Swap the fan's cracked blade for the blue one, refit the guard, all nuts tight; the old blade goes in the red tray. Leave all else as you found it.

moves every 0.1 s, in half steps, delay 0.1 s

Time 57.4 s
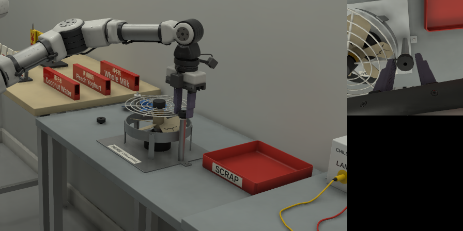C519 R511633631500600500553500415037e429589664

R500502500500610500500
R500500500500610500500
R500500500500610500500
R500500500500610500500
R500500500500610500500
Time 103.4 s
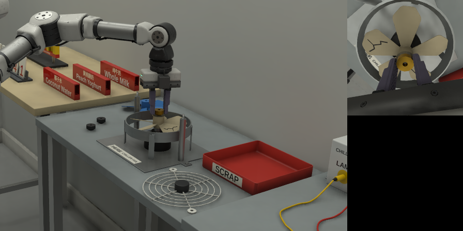C519 R493640655500600500588500548029e407586678

R500498500500404500510
R500498500500440500508
R501498502502478499500
hold
R500500500500500500500
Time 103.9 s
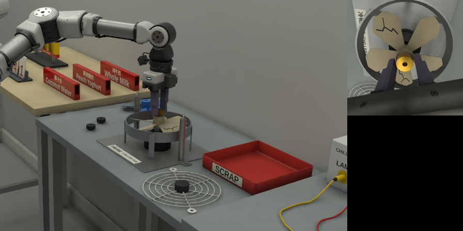C519 R493640655500600500557500582037e407583677

hold
hold
hold
R500500500500546500500
R500500500500592500500
R500500500500610500500
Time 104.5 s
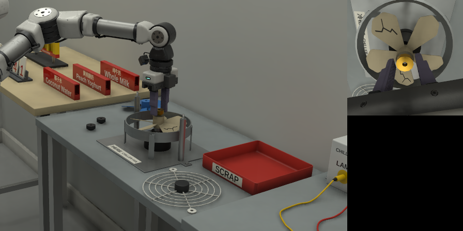C519 R493640655500600500575500566037e407585678

R500500500500610500500
R500500500500610500500
R500500500500610500500
R500502500500610500500
R499500498500610500500e504528507
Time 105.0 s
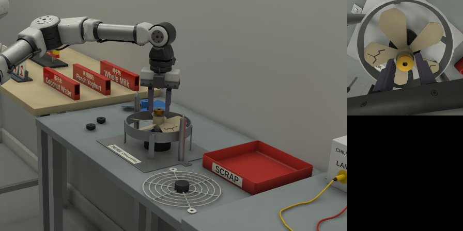C519 R493640655500600500595500470037e408591680

R500500500500610500500
R500502500500610500500
R500502500500610500500
R500500500500612500500
R500500500500610500500
